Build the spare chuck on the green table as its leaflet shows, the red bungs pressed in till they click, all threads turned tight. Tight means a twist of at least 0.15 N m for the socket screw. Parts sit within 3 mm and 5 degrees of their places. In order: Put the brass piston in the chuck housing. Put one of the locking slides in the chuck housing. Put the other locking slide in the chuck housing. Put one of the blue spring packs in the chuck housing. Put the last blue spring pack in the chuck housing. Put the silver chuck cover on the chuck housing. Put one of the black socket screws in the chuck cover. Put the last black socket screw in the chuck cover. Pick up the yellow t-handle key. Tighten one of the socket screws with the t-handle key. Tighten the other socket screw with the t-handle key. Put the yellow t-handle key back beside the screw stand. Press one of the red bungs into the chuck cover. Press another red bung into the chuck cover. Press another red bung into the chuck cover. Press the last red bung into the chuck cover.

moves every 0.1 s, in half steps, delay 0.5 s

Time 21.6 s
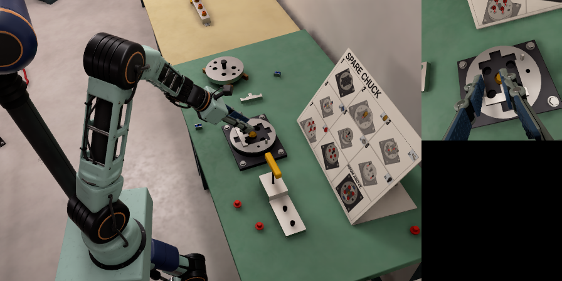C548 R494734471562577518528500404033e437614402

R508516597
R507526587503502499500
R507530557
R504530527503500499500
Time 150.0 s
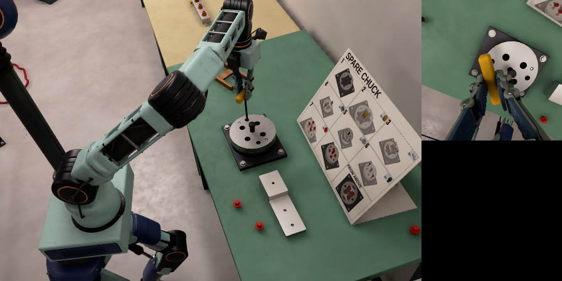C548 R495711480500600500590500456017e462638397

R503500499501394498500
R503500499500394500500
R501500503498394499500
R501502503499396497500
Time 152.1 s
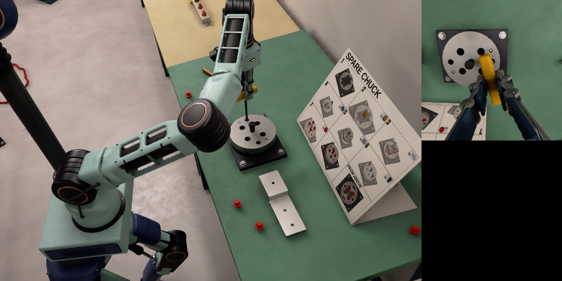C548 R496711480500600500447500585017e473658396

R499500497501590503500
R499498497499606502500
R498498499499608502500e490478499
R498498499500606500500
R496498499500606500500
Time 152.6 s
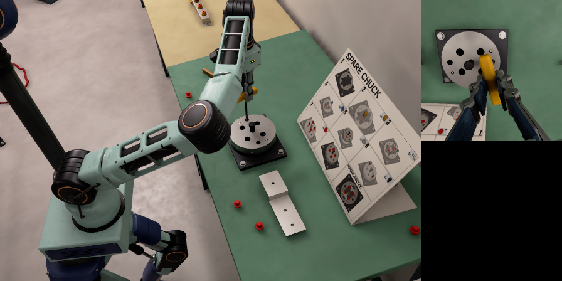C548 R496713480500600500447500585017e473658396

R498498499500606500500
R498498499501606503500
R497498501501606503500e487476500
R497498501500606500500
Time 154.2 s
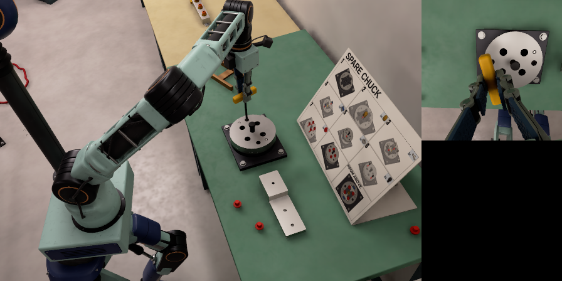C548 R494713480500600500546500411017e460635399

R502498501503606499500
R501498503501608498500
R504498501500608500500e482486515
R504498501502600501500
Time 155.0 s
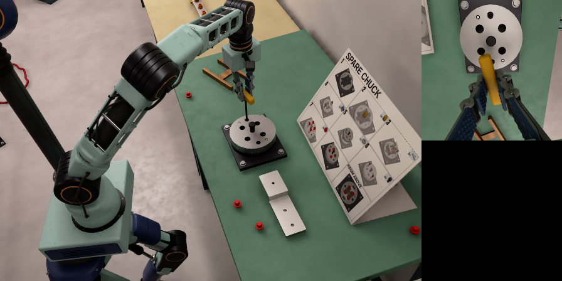C548 R495713481500600500409500459017e449626407

R502494501502490501500
R502490501502480501500
R499490502
R498494499501488498500
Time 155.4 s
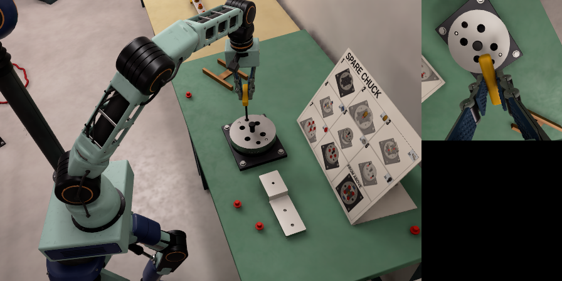C548 R496713481500600500400500506017e447624409

R498498499499454497500
R499500497498416499500
R496500499500398500500
R498500499500396500500
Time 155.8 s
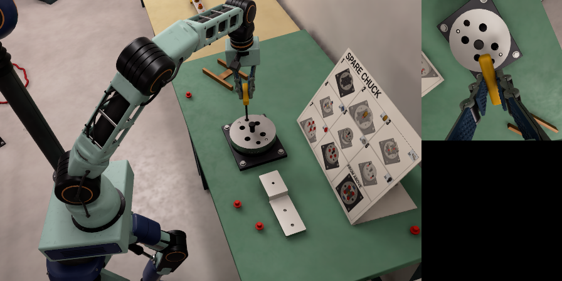C548 R496712481500600500400500498017e448625409

R496500499499396497500
R498500499501396498500e524522478
R497500497500394500500
R499500496500396500500
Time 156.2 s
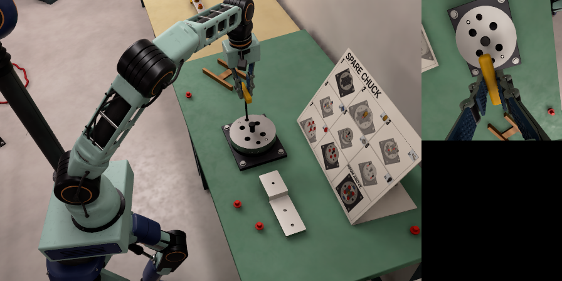C548 R495711481500600500407500463017e449625407

R499500497501394498500
R499500497499396497500
R501500496499396497500
R501500496501394498500
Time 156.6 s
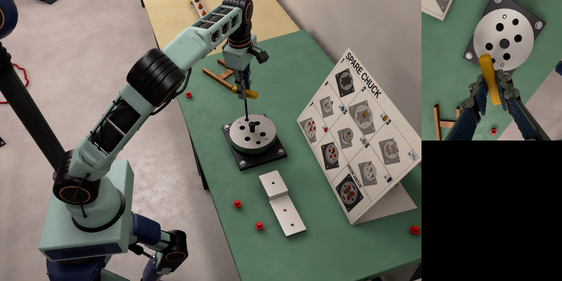C548 R495711481500600501462501408017e454629403

R501500496500396500500
R501500498500396500500
R503500499501394498500e527534490
R503500499501394498500
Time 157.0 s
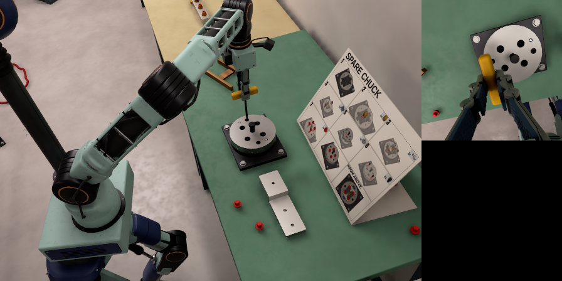C548 R494711480500600500539500408017e458634399

R503500499499394497500
R503500499499394497500
R503500499500396500500
R504500501500396500500
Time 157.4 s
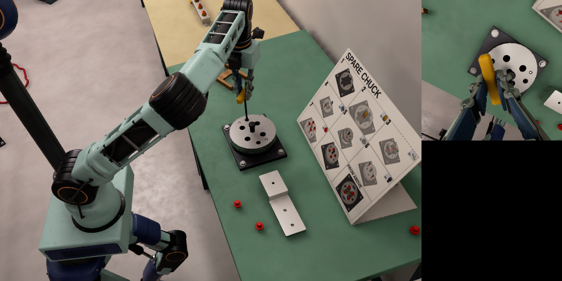C548 R495711479500600500594500465017e463639396

R503502503501394498500
R501502503501396498500e516530503
R502500501499396497500
R501500503499396497500
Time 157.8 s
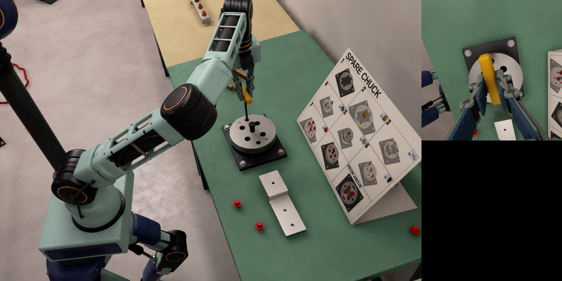C548 R495711479500600500594499534017e467646395

R499500504498396499500
R499500502500400500500
R499500502500438500500e508518501
hold
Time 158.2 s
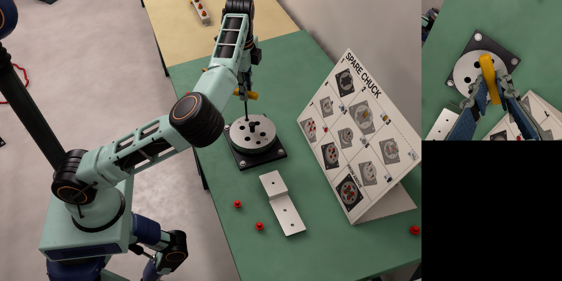C548 R496711479500600501531499595017e471652394

R500500500500496500500
hold
hold
hold
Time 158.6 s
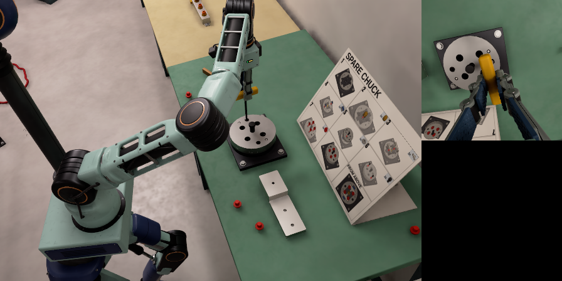C548 R496711480500600500456499590017e473657396

R500502500
R500504500
R500508500
R500508500
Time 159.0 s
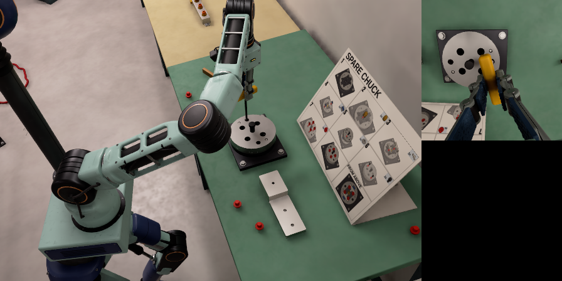C548 R496711480500600500447500585017e474658396

R500506500
hold
R500500500
hold
R500500500500508500500
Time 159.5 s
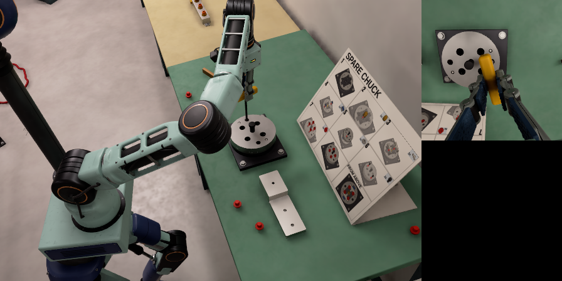C548 R496712480500600500447500585017e474659395

R500500500500546500500
R499498497500586500500
R499498497499604502500
R499498497499606502500e490480497
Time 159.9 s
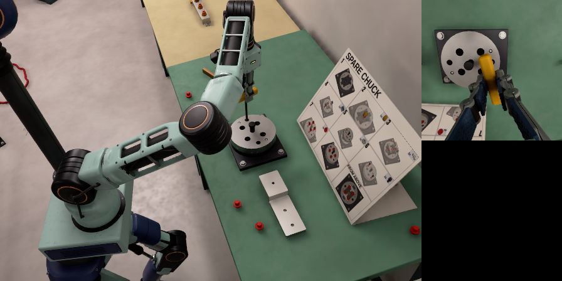C548 R496713480500600500447500585017e474659395

R498498499500606500500
R496498499500608500500
R498498499500606500500
R498498499501606503500
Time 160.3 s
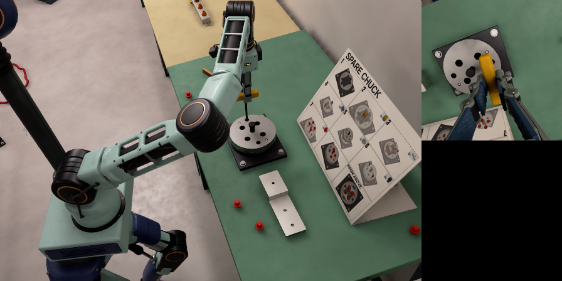C548 R496713480500600500489500599017e473656395

R497498501502606501500e485476501
R497498501500606500500
R497498503500606500500
R497498503500606500500
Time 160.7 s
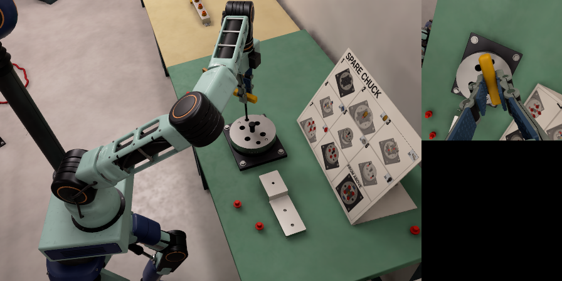C548 R496713479500600500565500576017e470651395

R497498503500608500500
R499498504502608501500
R499498504502606501500e483476507
R499498504502606501500
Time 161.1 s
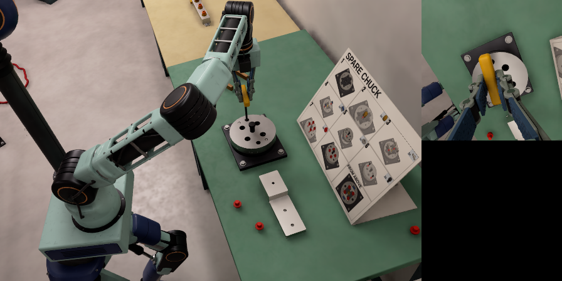C548 R495713479500600500600500505017e467645395

R501498504500606500500
R501498504500608500500
R501498504500608500500
R501498503502606501500
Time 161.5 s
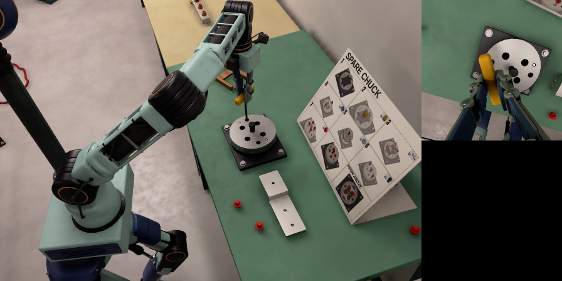C548 R495713479500600500578500437017e462638398

R503498503502606501500
R503498503500606500500
R503498505500606500500
R501498503501608498500e481484513
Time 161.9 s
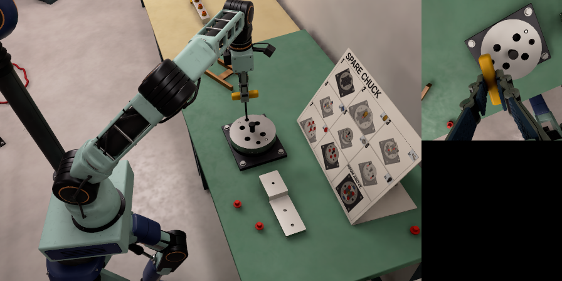C548 R495713480499600500498500400017e458633401

R502498501503608499500
R504498501502600501500
R504498501502562501500
hold
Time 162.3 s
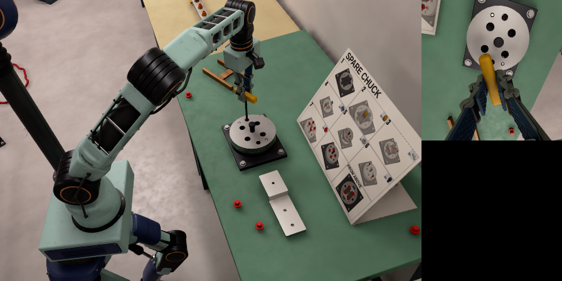C548 R495713481499600500426499433017e453629405

R500498500503502499500
R499498502503500499500
hold
hold
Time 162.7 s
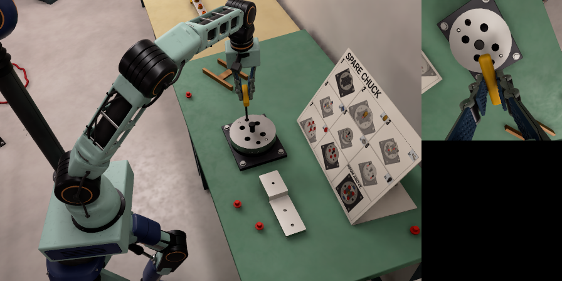C548 R496713481499600500400499502017e449626408

R502494501503488499500
R502490501503480499500
R500490500503484499500
R500494500500486500500
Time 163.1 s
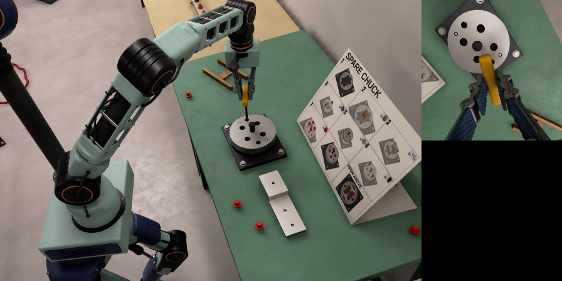C548 R496713481500600500400500506017e448625409

R498496499498454499500
R498500499498416499500
R496500499500398500500
R496500499500394500500
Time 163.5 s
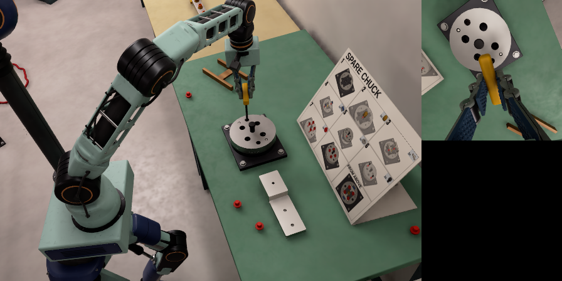C548 R496712481500600501400500498017e448625408

R496500499501394498500
R499500497501396498500
R499500496501396498500
R499500497500396500500
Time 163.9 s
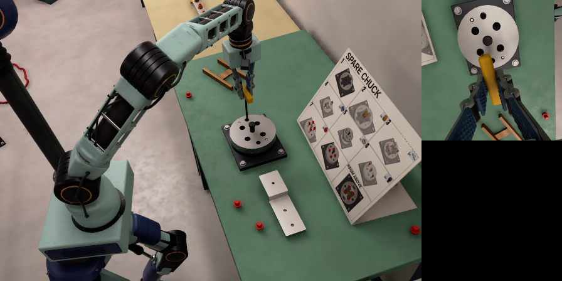C548 R495711481500600500410500455017e450626407

R499500497499394497500e526528483
R499500497499394497500
R499500496500396500500
R501500496500396500500
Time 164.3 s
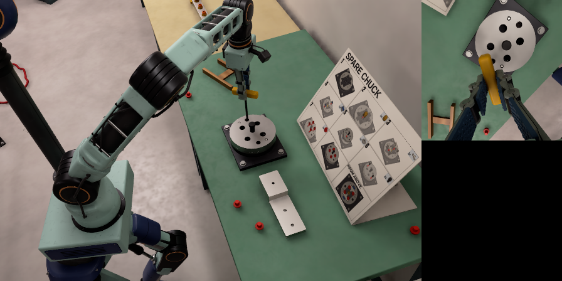C548 R495711480500600501470501404017e454629403

R501500496501396498500
R501500498501394498500
R503500499499394497500
R503502499498396499500
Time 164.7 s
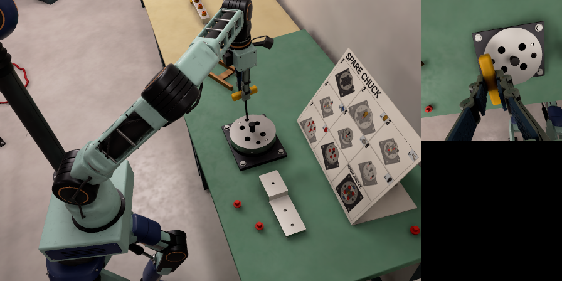C548 R494711480500600500549500413017e459635399

R503500499500394500500
R504500499501396498500e521534492
R503500499501396498500
R502502501500396500500
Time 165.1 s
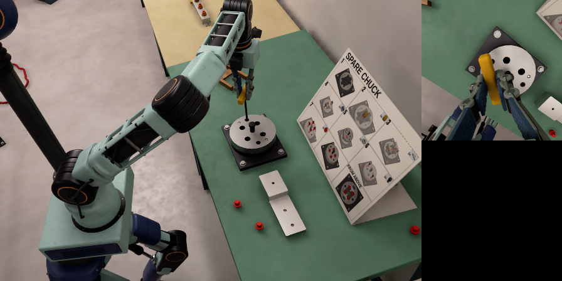C548 R495711479500600501597500474017e463640396

R502500501498394499500
R501500503499394497500
R501500503501396498500
R501500503501394498500e514530502
